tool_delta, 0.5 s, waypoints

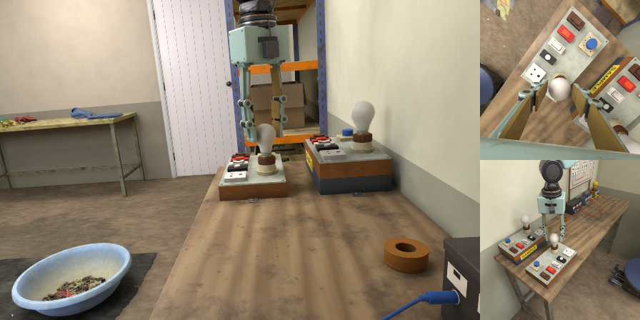R 50 141 842, 0 100 0, 88 0 47, 63. Base. Camera 294, -2 25 97, 100 9 0

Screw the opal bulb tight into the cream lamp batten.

R500500500500500407501 B500500500
